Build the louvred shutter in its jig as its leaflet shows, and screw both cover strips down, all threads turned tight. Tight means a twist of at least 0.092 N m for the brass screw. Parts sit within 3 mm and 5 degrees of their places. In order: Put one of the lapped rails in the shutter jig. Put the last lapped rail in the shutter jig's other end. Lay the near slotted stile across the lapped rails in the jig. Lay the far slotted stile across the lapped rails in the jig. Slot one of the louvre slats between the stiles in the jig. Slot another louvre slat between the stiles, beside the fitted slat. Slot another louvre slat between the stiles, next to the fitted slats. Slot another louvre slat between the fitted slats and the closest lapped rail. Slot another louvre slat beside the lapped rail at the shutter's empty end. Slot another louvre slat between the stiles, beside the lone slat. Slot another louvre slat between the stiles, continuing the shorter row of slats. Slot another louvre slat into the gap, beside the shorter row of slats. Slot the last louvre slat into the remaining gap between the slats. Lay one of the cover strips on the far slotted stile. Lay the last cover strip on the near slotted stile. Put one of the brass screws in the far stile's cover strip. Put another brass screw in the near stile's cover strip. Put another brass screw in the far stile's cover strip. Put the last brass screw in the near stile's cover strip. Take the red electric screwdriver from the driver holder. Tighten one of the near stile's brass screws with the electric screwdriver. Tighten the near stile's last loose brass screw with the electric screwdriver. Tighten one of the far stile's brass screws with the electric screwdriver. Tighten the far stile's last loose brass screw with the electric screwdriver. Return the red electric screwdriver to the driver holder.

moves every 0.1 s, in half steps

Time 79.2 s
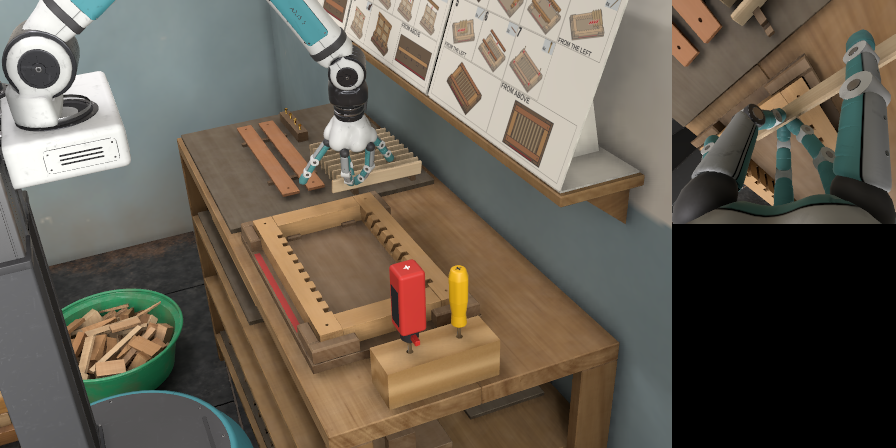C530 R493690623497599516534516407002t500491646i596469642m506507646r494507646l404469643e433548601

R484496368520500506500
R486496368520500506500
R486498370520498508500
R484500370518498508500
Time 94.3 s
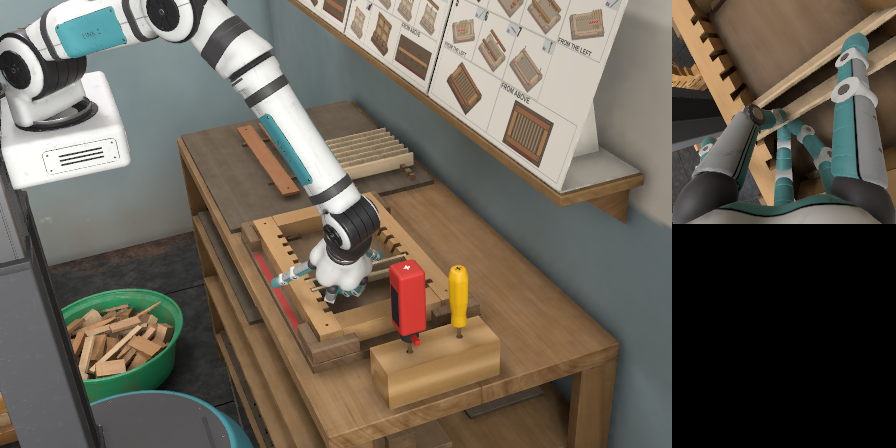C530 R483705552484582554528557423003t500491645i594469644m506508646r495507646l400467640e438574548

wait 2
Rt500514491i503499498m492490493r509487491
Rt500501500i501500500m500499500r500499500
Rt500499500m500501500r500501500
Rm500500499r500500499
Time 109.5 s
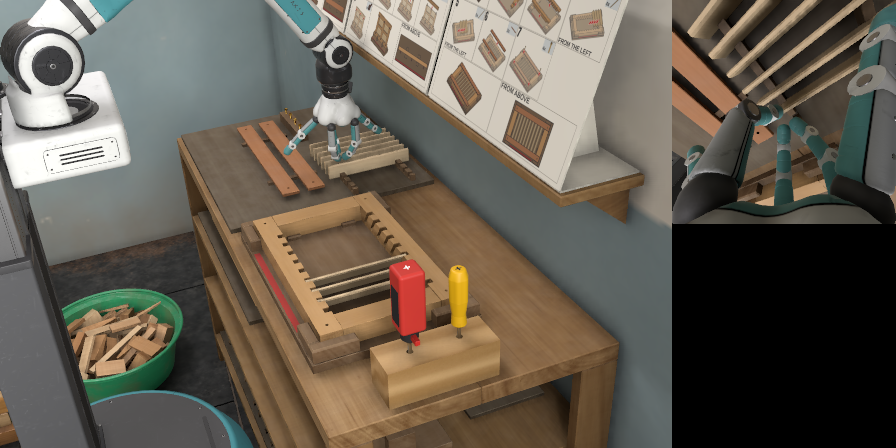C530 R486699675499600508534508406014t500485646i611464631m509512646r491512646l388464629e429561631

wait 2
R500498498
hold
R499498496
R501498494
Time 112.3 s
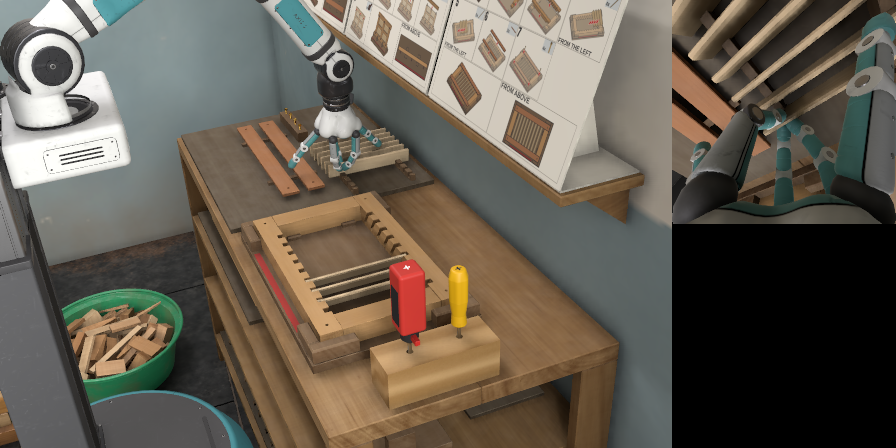C530 R487705674499600509534509407003t500491645i606466636m506507646r494507646l394466635e432565632

R499458494i494502505l506502505
R500432490l506502504
R500428465502500501500i497501502l506502504
R499444426504500501500l505501503
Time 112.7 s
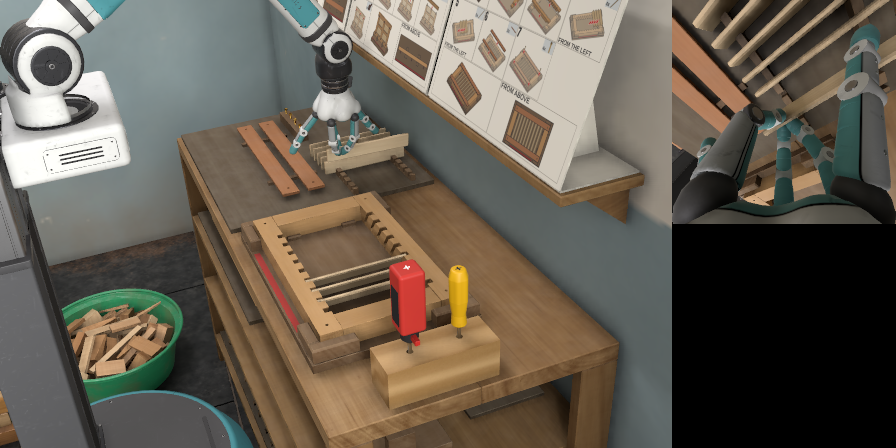C530 R487693670499599510534510407003t500491645i599468640m506507646r494507646l401468640e429557628

R500466393507500503500m485480481l506502504
R502484376507500503500
R503494370507500503500
R502496368507500503500
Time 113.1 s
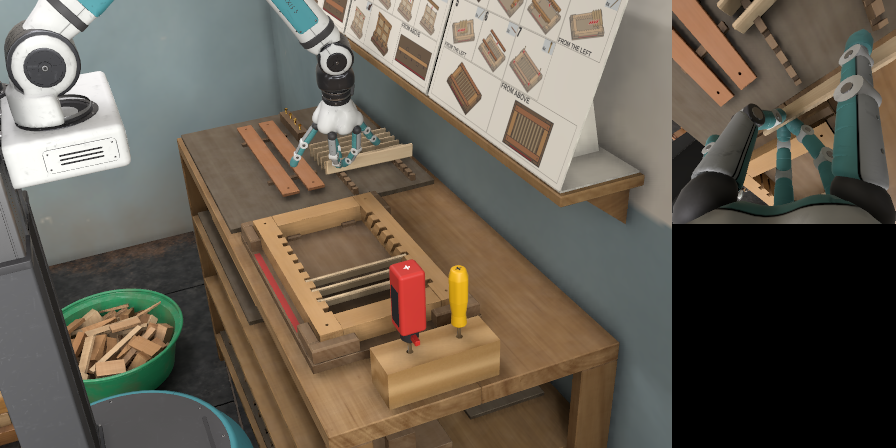C530 R487690644497599516534516407003t500491645i597468642m506507646r494507646l406470643e429548614

R500496369507500503500
R501496370507500503500
R501496370507500503500
R501496370507500503500
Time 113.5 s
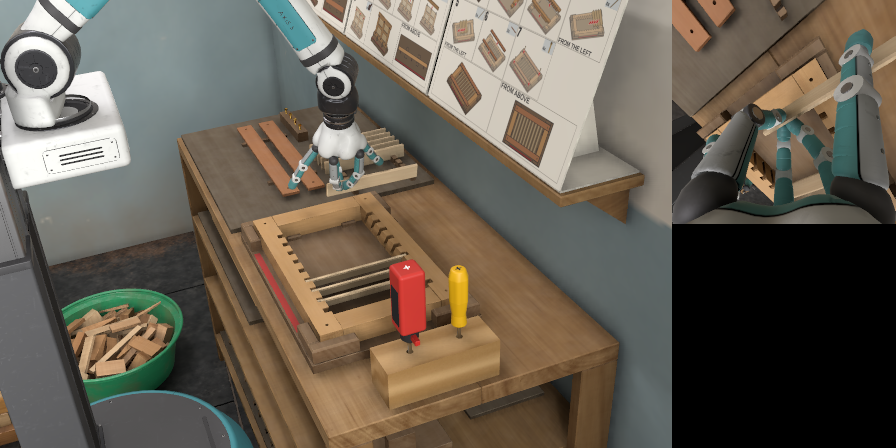C530 R488689617495598521534522408003t500491645i597468642m506507646r494507646l406470644e431545598

R500496369507500503500
R501496370507500503500
R501496370507500503500
R501496370507500503500
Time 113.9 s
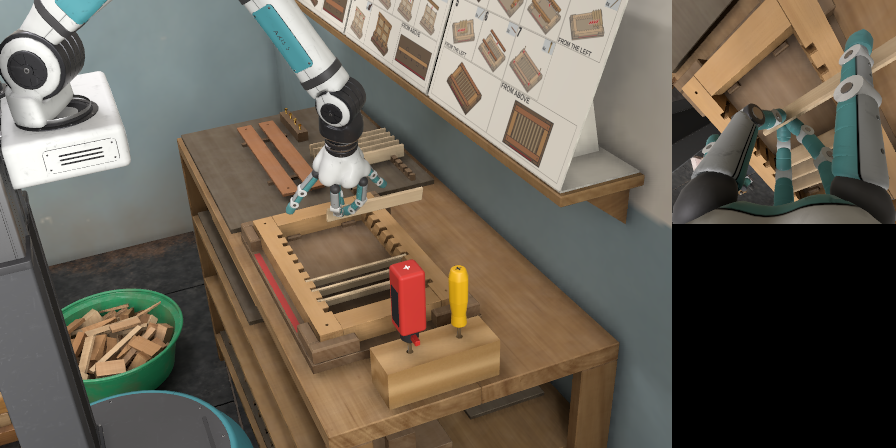C530 R488688589494596527533528410003t500491645i597468642m506507646r494507646l406470644e432546582

R501496370507500503500
R501498370507500503500
R501498372507500503500
R501496372506500501500
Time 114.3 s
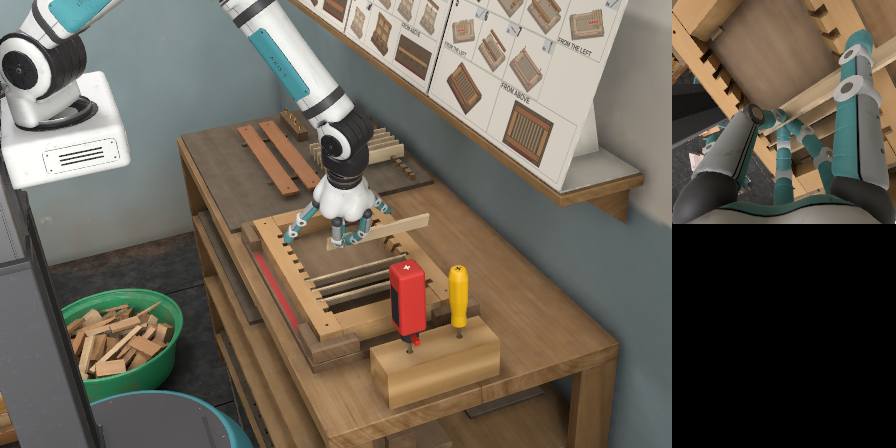C530 R488688562492594533533534412003t500491645i597468642m506507646r494507646l406470644e432550566

R501496372506500501500
R499496373507500503500
R499506381507500503500
R496522394507500503500
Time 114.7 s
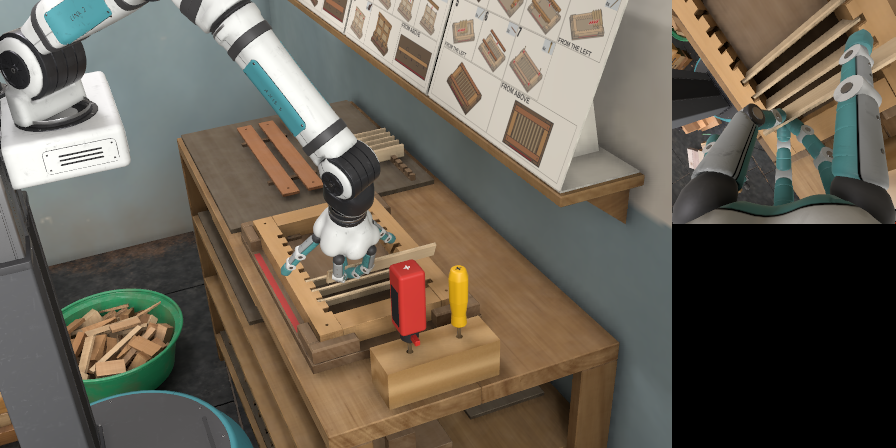C530 R489689536491592538532539414003t500491645i597468642m506507646r494507646l406470644e431559551

R493532428
R491532471
R494522501
R496510507
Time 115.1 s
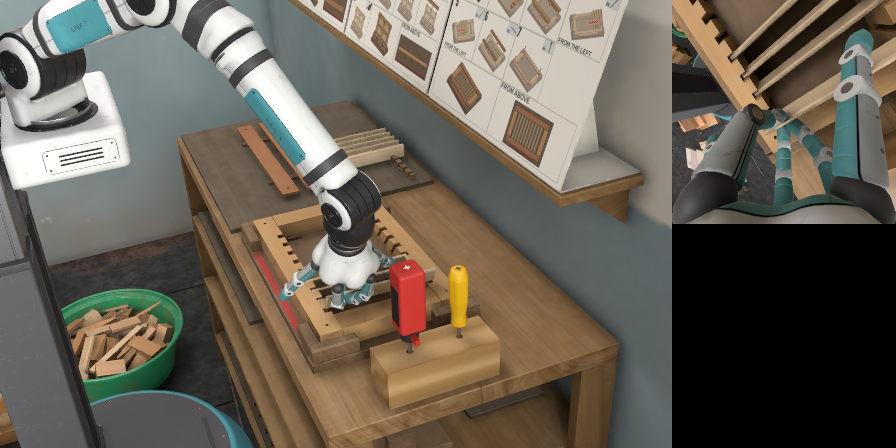C530 R488695529490591539532540414003t500491645i597468642m506507646r494507646l406470644e432566545

R499500502
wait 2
Rt500527479r515481483
hold
R497496505
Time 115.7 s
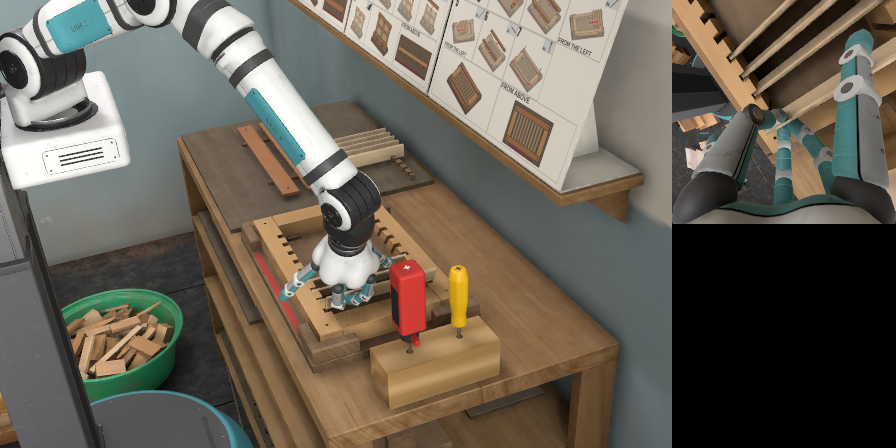C530 R488695529490592539532540414003t500491645i597468642m506508646r494507646l406470644e432567545

hold
R497498503
R496498501502500500500
hold
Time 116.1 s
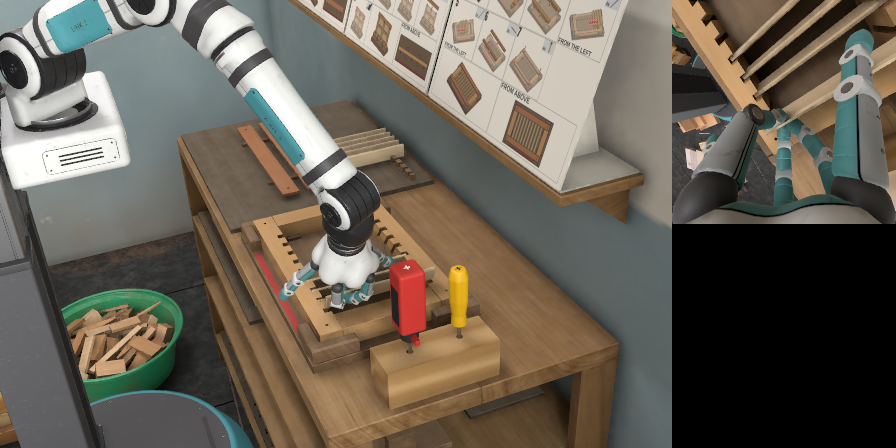C530 R487695530490591539532540414003t500491645i597468642m506508646r494508646l406470644e432566545

R498498500
R497502503502500500500
R497506505504500501500
R496512507504500501500
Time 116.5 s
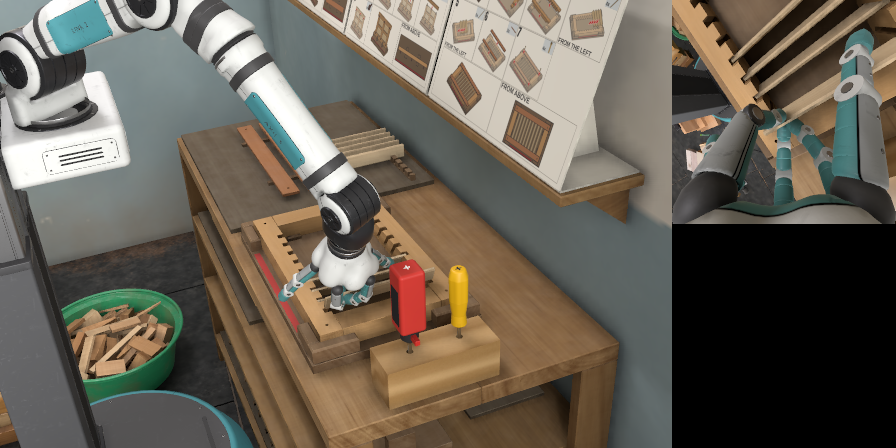C530 R487696530490590541532542415003t500491645i597468642m506508646r494508646l406470644e433567544

R496516507
R494516510
R494512510
R496510507
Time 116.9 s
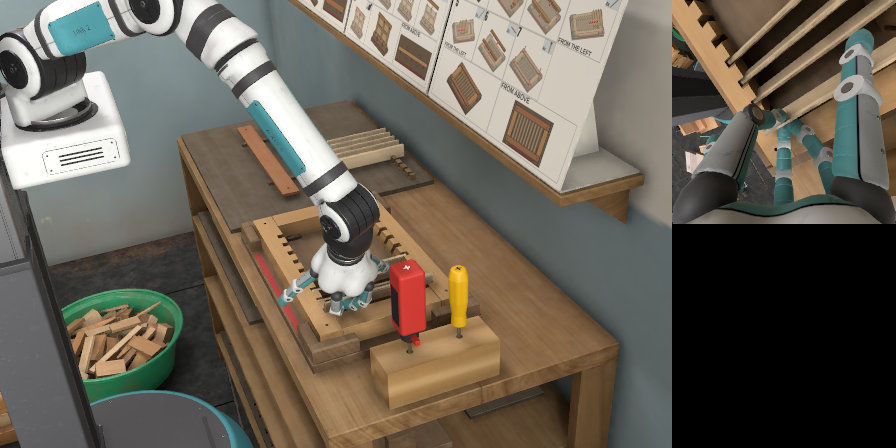C530 R487700532490590542532543415003t500491645i597468642m506508646r494508646l406470644e433570544

R497506505
hold
hold
Rt500522484i502499499m488483486r512484487
Rt500509495i501500500m495493496r505494496
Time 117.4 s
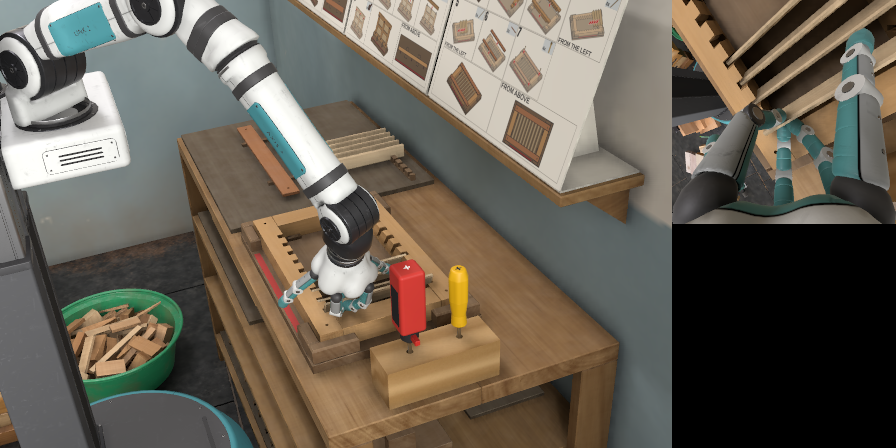C530 R486701532490590542532543415003t500491645i598468641m506508646r494508646l406470644e434570544

Rt500499500m500501500r500501500
Ri499500501
Rt500500499m500501499r500501499
Rt500500499m500501499r499501499
Rt500499499i502500499m501502500r499502500l499500499
Rr499502500
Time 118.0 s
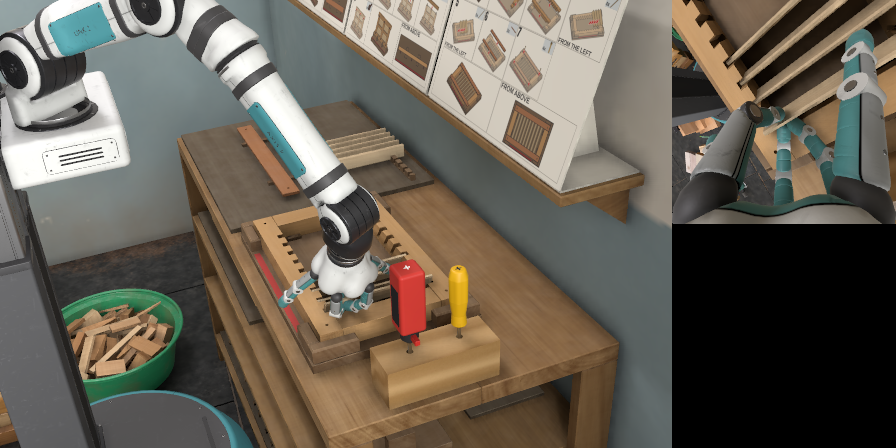C530 R487700532490590542532543415008t500487645i598468641m507509646r493509645l406470643e434570544

Ri501500499
R498496499
R499492496
R504478489m501502500
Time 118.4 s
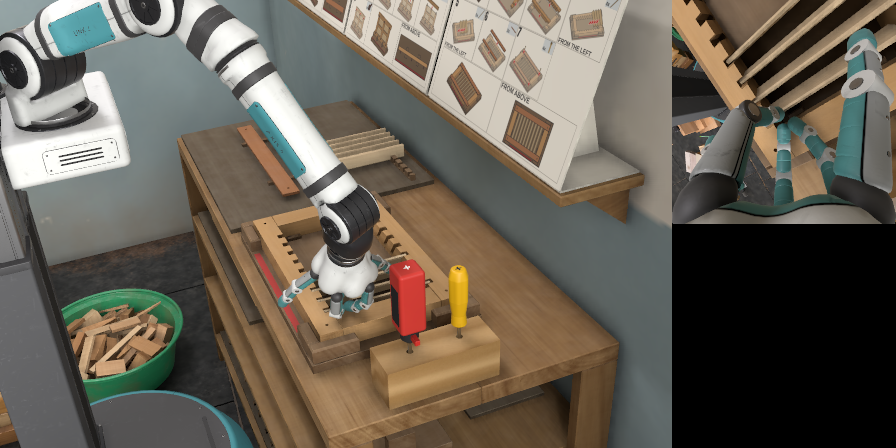C530 R487700532490590542532543415010t500487645i598468641m508510646r492510646l405470643e434570544

R505460485t500500501i506498496r499501501l492497495
R501438506t500499501i510496492m501501500r499501501l488496492
R497424540498500499500t500498501i511496492l488496491
R497444583496500499500i509497492l489496491
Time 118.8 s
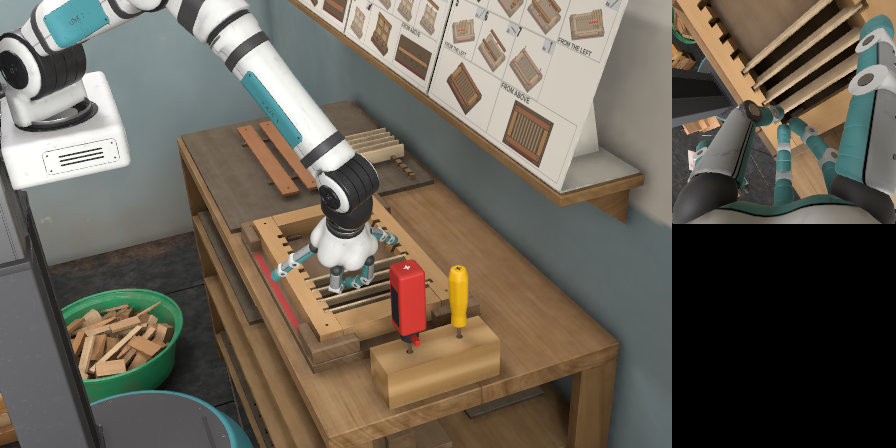C530 R488687536491591541532541415012t500486646i607465634m509511646r492511646l395466635e431561547

R496476616494500499500i507498494
R497498630491500498500r500501500l495498495
R500500631491500498500l497499497
R498498632493500497500
